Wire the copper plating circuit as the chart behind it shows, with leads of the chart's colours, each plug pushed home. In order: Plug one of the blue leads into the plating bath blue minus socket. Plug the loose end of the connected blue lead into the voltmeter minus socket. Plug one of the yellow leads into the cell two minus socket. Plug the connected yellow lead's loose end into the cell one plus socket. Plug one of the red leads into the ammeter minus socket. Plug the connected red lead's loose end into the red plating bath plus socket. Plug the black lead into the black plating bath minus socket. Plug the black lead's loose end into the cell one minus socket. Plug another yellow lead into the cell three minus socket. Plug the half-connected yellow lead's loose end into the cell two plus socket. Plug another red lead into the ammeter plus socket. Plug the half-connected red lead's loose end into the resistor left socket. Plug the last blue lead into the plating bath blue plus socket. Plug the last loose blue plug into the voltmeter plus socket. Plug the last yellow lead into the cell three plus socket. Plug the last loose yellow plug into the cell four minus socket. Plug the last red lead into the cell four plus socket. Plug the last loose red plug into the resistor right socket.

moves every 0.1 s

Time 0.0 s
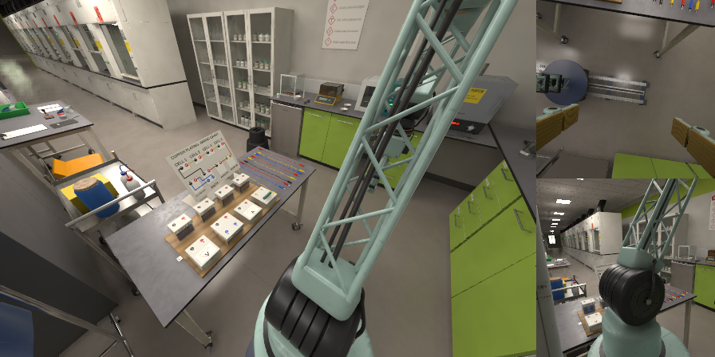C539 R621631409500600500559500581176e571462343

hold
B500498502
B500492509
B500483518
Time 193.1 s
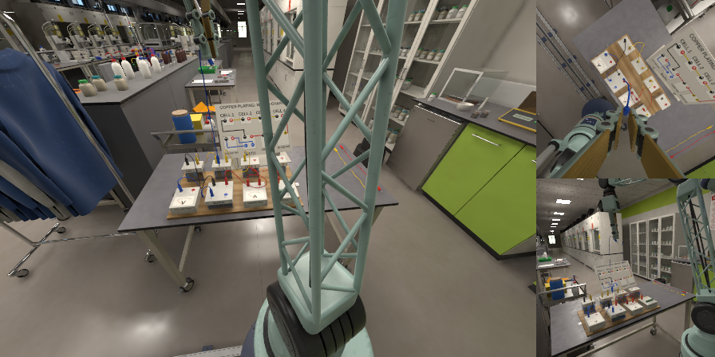C539 R452508410508600497555498583012e504444312

R435501484502485509500
R435501485502485509500
R435501486502484509500
R434501486502484509500
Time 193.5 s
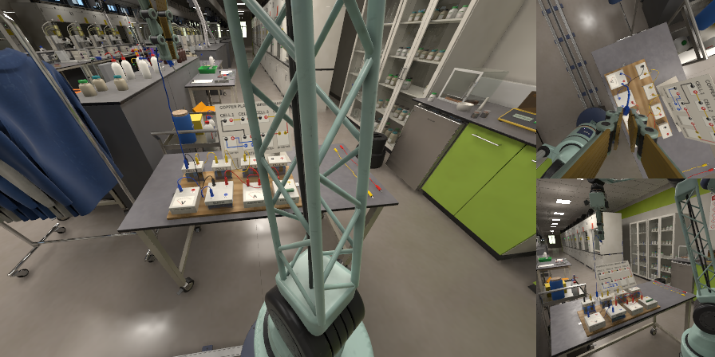C539 R425508403500600502535499594012e498445310

R434501487502485509500
R435501487501485509500
R437501489500485509500
R439503490500486509500
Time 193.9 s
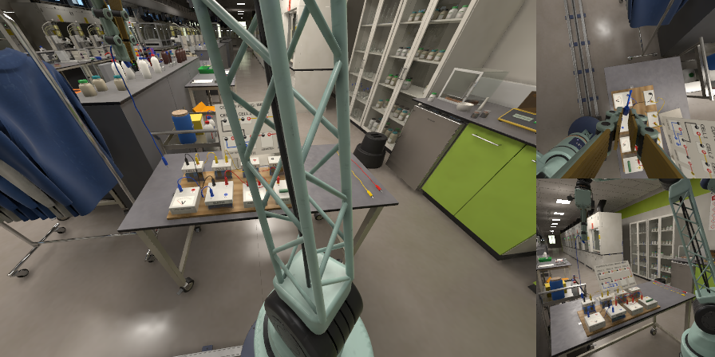C539 R399508398490600502514499599012e489447312

R445510491500487509500
R450520491500488508500
R455534493500490507500
R459547494500491507500
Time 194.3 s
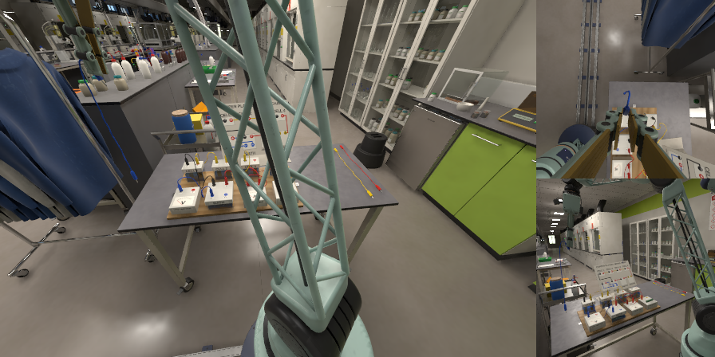C539 R378519394482598500498500600012e481450316

R465557496500492506500
R471560497500493506500
R476559498500495505500
R482553498500496503500
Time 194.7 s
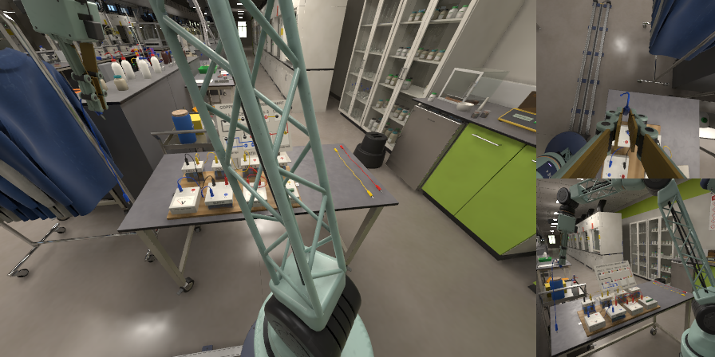C539 R366543393477597497489500599012e476452318

R488540498500497502500
R492527499501498502500
R496514499
hold
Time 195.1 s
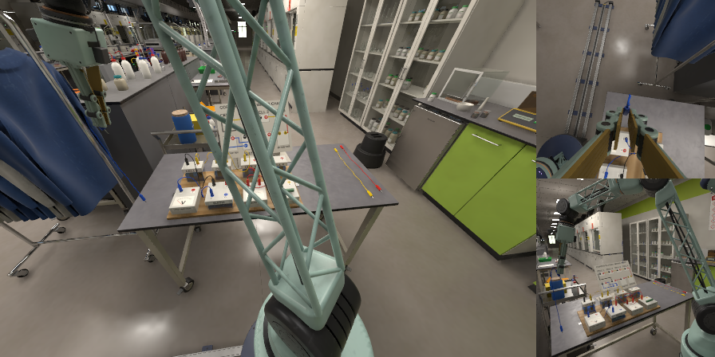C539 R363553392476597497486499599012e473453319

hold
hold
hold
hold
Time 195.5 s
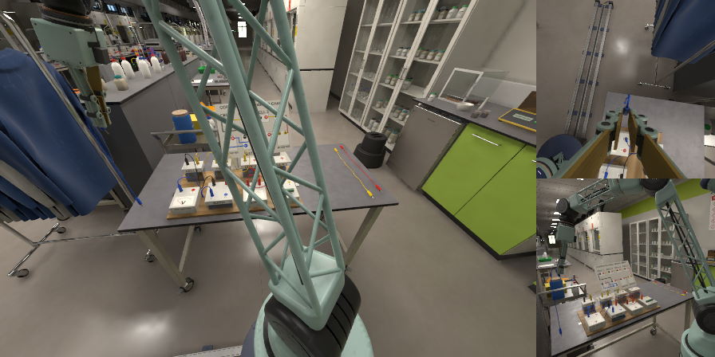C539 R364553392475597497486499599012e473453319

hold
hold
hold
R505502501
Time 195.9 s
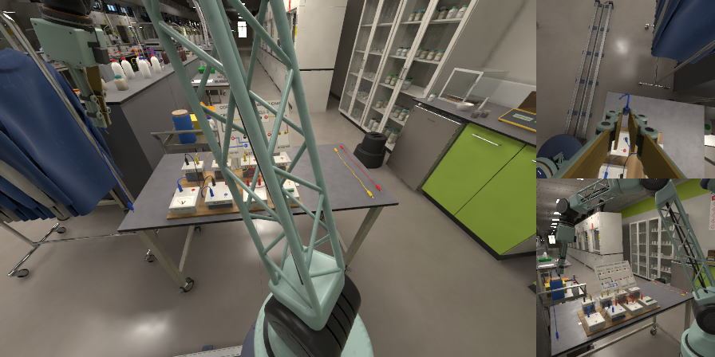C539 R364553392476597497486499599012e473453319

R511504503
R521508505499500501500
R531512507
R541515510
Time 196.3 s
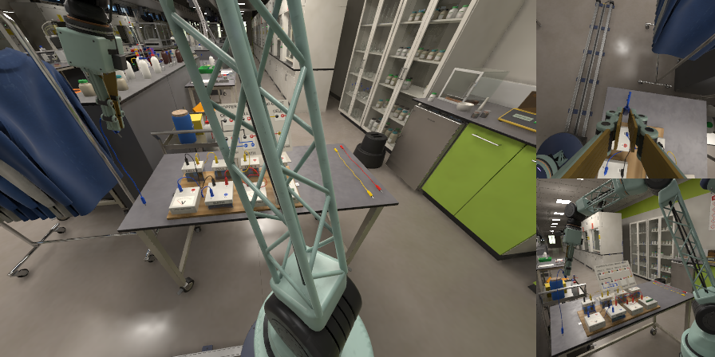C539 R374558395474596496486500599012e478451319

R549517511500500501500
R554521512500500502500
R557522511499500503500
R556526509499500503500
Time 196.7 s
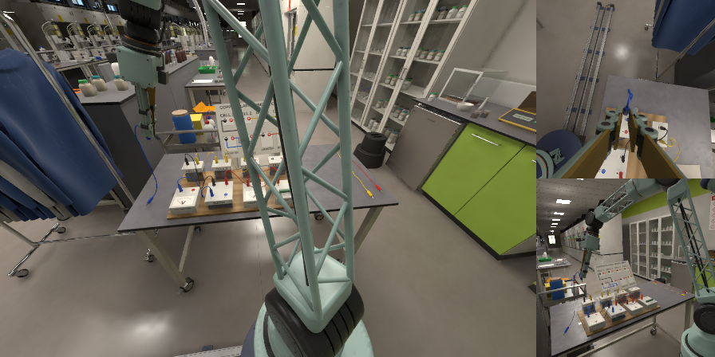C539 R397567400468595495486500599012e491448316

R556530507499500503500
R553535503500500503500
R551538499500500502500
R550541496500500502500
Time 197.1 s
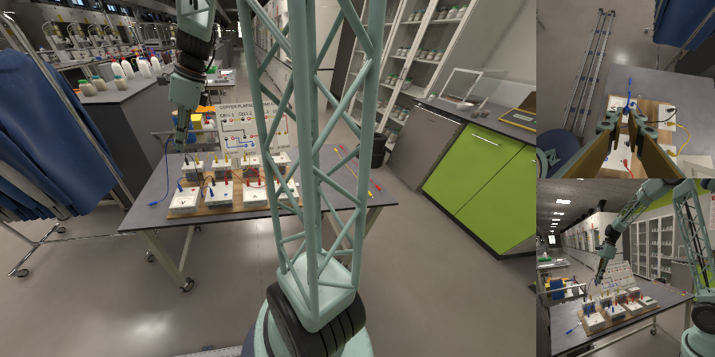C539 R419582401461592494486500599012e501446316

R549542495499500502500
R549542494499500503500
R548543493499500503500
R547543492499500502500
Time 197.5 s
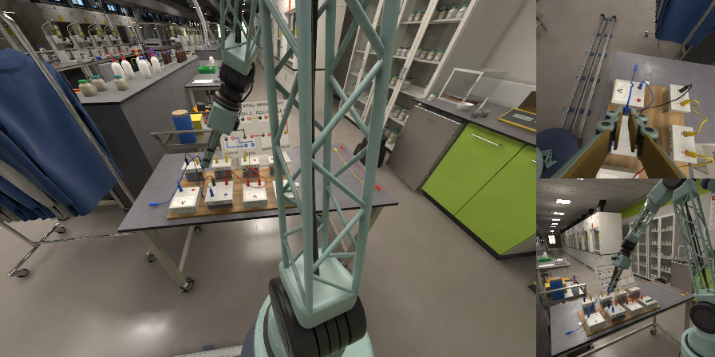C539 R438598399454588493486500599012e507446320

R545543492500500501500
R539542493499499501500
R530539495499499500500
R518535498499500499500
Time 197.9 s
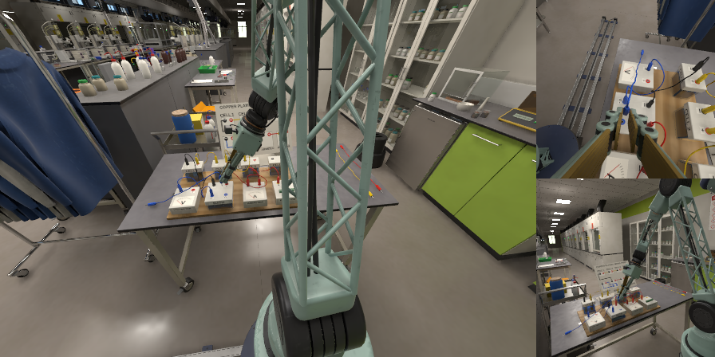C539 R456618396449586492485500599012e511449332

R508528498
R502519499
R500511499
R500504500
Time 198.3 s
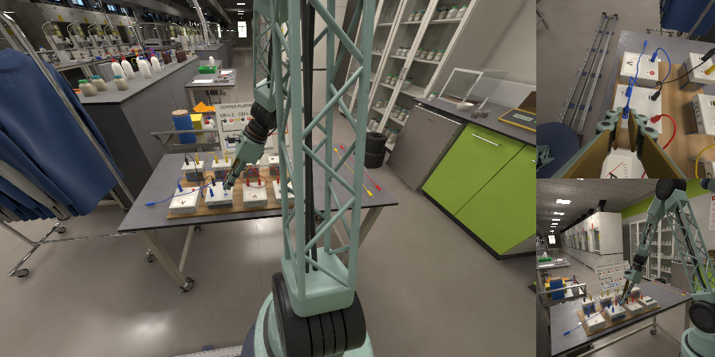C539 R457625396450586492486501599012e511452339

hold
R500500500
hold
hold
R500502500
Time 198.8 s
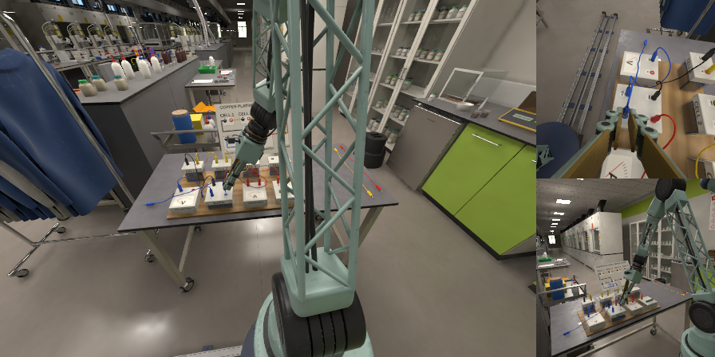C539 R457625396451587492486500599012e510452340

R500504500501500501500
R500507500
R500508500500500501500
R500509500
